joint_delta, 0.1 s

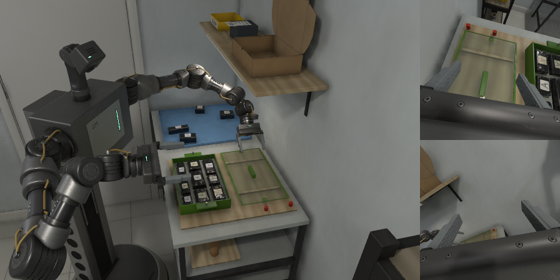R joints 72 55 -33 141 -60 -35 -42, 536 -200 1331, 84 53 -7, 50 -82 -27, 110. L joints 85 61 -103 73 -32 36 -122, 631 416 991, 39 -66 -64, -86 -51 0, 102. Torso joints 795. Base. Camera 860 -924 1919, -26 79 -55, 95 31 0

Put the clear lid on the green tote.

L482494500489514502496481 B500500500
